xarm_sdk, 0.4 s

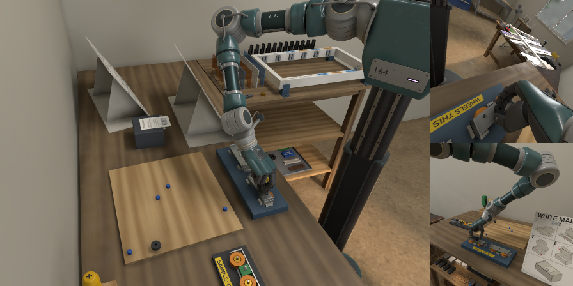R 309 -204 63, -2 0 -100, 2 100 0, 17, tips 15 31 124, 24 64 125, 6 64 125, -10 42 56, -22 41 51. Base. Camera 968 119 754, -63 -49 -60, -64 77 4
arm.set_servo_cartesian([308.8, -203.6, 63.2, -179.8, -0.9, 178.6])
arm.set_gripper_position(155)
arm.move_thumb(15.0, 31.3, 123.9)
arm.move_index(24.1, 63.6, 125.1)
arm.move_middle(6.0, 63.9, 124.8)
arm.move_ring(-10.4, 42.1, 56.3)
arm.move_little(-21.7, 41.3, 51.0)
base.move(0.0, 0.0, 0.0)

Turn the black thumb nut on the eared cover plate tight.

arm.set_servo_cartesian([308.2, -204.0, 61.9, -180.1, -0.7, 162.9])
arm.set_gripper_position(20)
arm.move_thumb(17.0, 44.5, 119.8)
arm.move_index(22.5, 56.5, 123.1)
arm.move_middle(6.0, 58.1, 123.0)
arm.move_ring(-10.1, 43.1, 55.8)
arm.move_little(-21.3, 41.4, 50.8)
